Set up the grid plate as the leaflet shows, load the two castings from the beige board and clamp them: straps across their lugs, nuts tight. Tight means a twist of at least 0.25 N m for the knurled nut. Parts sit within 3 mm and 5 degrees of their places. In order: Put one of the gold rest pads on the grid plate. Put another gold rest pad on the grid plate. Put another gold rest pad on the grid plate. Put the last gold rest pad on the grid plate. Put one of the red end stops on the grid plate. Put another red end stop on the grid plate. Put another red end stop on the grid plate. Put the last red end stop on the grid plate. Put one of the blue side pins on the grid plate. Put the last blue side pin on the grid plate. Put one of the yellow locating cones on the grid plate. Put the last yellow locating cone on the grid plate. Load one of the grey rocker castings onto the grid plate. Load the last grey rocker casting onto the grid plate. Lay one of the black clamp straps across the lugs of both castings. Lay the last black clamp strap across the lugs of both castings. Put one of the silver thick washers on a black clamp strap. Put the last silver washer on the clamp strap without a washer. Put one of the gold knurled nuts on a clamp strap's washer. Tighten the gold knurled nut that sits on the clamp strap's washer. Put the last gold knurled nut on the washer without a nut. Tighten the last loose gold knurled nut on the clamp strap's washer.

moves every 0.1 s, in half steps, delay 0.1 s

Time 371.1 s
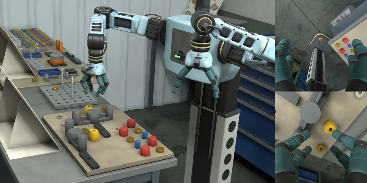C520 R462671716499600501409499542040t519473631i519528631m481528631r481472632e460604791 L549621603500600500403500523111t519566631i519434631m481434631r481566631e620593614

R616528400499438499500
R619528403499440499500e477492361
R620530404497440497500e487496359
R622530408498440496500e500502354
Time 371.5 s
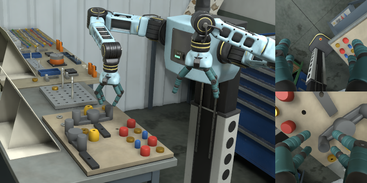C520 R479675700499600501401499511040t519473631i519528631m481528631r481472632e455602770 L549621602500600500403500523111t519566631i519434631m481434631r481566631e620593614

R623532410498446496500e510510355
R622532414499454499500e522516356
R615536421497466497500e531520367
R603540432499478499500
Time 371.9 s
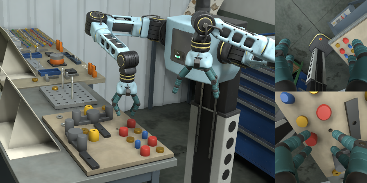C520 R497680686499600501401499485040t519473631i519528631m481528631r481472632e457604748 L550621602500600500403500523111t519566631i519434631m481434631r481566631e620594614

R576542451
R550542470
R525532488
hold
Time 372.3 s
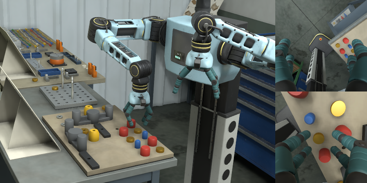C520 R506686680499600501402500480040t519473631i519528631m481528631r481472632e461607736 L550621602500600500403500523111t519566631i519434631m481434631r481566631e620594614

R504508501
hold
hold
hold
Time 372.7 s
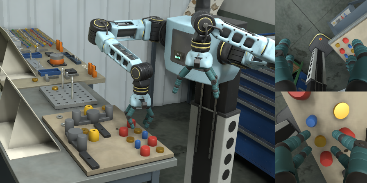C520 R507687680500600501402500480040t519473631i519528631m481528631r481472632e462608736 L550621602500600500403500523111t519566631i519434631m481434631r481566631e620594614

hold
hold
R499500504
R497500506
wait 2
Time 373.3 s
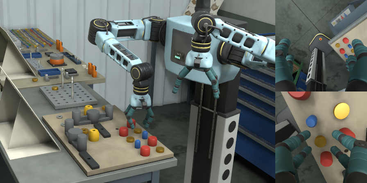C520 R507687680500600501402500480040t519473631i519528631m481528631r481472632e461608736 L550621602500600500403500523111t519566631i519434631m481434631r481566631e620594614

hold
hold
R503516506
R504534507
R504544507
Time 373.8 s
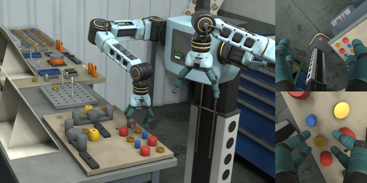C520 R507688680500600501402500480040t519473631i519528631m481528631r481472632e461609736 L550621602500600500403500523111t519566631i519434631m481434631r481566631e620594614

R502544504
R503532503
hold
hold
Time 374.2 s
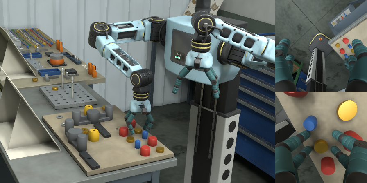C520 R507695680500600501402500480040t519473631i519528631m481528631r481472632e462612735 L550621602500600500403500523111t519566631i519434631m481434631r481566631e620594614

hold
hold
Rm500492500r500507500
Rm500492502r500509502
Rm500491501r500509501
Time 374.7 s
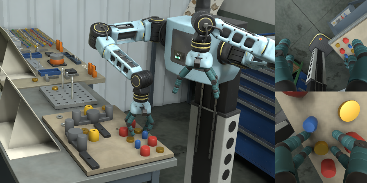C520 R507695680500600501402500480040t519473631i519528631m481524631r481475632e462612735 L550621602500600500403500523111t519566631i519434631m481434631r481566631e620594614

Rm500491501r500510500
Rm500490500r500512499
Rm500488499r500512498
hold
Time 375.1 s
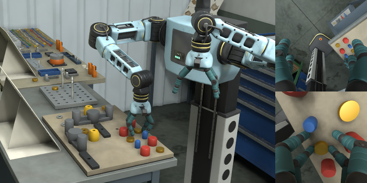C520 R507695680500600501402500480040t519473631i519528631m481522635r481479634e462612735 L550621602500600500403500523111t519566631i519434631m481434631r481566631e620594614

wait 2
R500490503
R500476503
R500462503
R497452506
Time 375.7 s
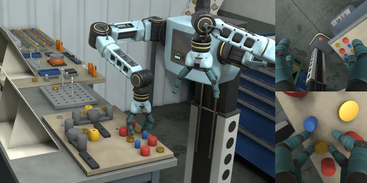C520 R507693680500600501402500481040t519473631i519528631m481522635r481479634e462611735 L550621602500600500403500523111t519566631i519434631m481434631r481566631e620594614

R489436512
R475424521
R447420538500506500500
R423428556500514500500
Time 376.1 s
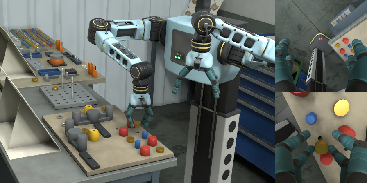C520 R505684682500600500402500481040t519473631i519528631m481522635r481479634e459605741 L550621602500600500403500523111t519566631i519434631m481434631r481566631e620594614

R398442574500534500500
R388456584500554500500e475480638
R384468591500574500500e486488641
R387474594501586499500e497492640
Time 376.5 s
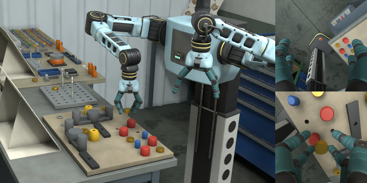C520 R490675692500600499400500499040t519473631i519528631m481522635r481479634e455602762 L550621602500600500403500523111t519566631i519434631m481434631r481566631e620594614

R390476597503594500500
R393476600503596500500
R394476604501598501500
R399478608501598501500
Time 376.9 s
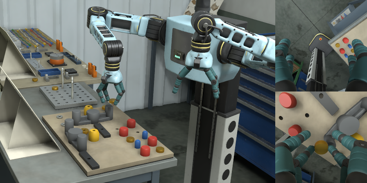C520 R473671707501600499411501545040t519473631i519528631m481522635r481479634e457602784 L550621602500600500403500523111t519566631i519434631m481434631r481566631e620594614

R403478612501600501500
R406476615503600500500
R412476617503600500500
R415476620503598500500
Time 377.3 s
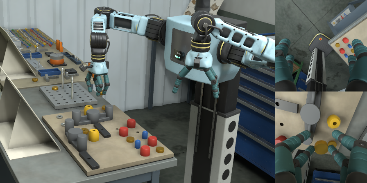C520 R458667724501600499446501584040t519473631i519528631m481522635r481479634e465606802 L549621603500600500403500523111t519566631i519434631m481434631r481566631e620594614

R419478621501598501500
R423478625501598501500
R426478628503600500500
R432478631503600500500
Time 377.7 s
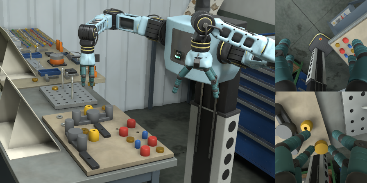C520 R445664742500600499495501600040t519473631i519528631m481522635r481479634e475610815 L549621603500600500403500523111t519566631i519434631m481434631r481566631e620594614

R435478634503600500500e557528545
R439478635503598500500
R445478638503598500500
R449480639503598500500
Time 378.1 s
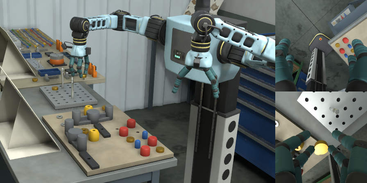C520 R435660762500600499546501589040t519473631i519528631m481522635r481479634e484614822 L549621603500600500403500523111t519566631i519434631m481434631r481566631e620593614

R453480640503600500500
R458480641503600500500e535518519
R461480641503600500500
R462482643501598501500
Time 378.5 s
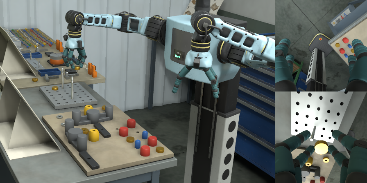C520 R428657783500600499584500554040t519473631i519528631m481522635r481479634e491617826 L549621603500600500403500523111t519566631i519434631m481434631r481566631e620594614

R463496638501596501500
R466514633501590501500e511508505
R474546607503576500500
R481574578503558500500
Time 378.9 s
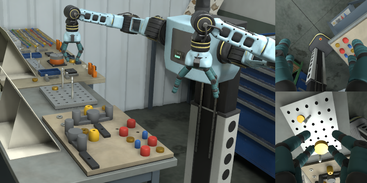C520 R422657804500600499600500507040t519473631i519528631m481522635r481479634e494618827 L549621603500600500403500523111t519566631i519434631m481434631r481566631e620594614

R492598547503538500500
R497608524501522501500
R500612511e507510501
R503608506e497512497
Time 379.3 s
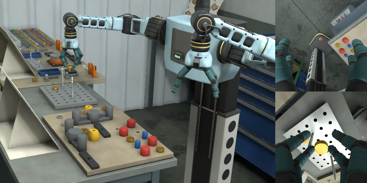C520 R420672811501600499599499487040t519473631i519528631m481522635r481479634e494619827 L549621603500600500403500523111t519566631i519434631m481434631r481566631e620594614

R503592503e500512497
R503572503
R503546503
hold
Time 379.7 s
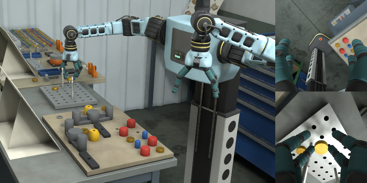C520 R420686812501600500599499486040t519473631i519528631m481522635r481479634e494620827 L549621603500600500403500523111t519566631i519434631m481434631r481566631e620593614

hold
hold
hold
R503498500
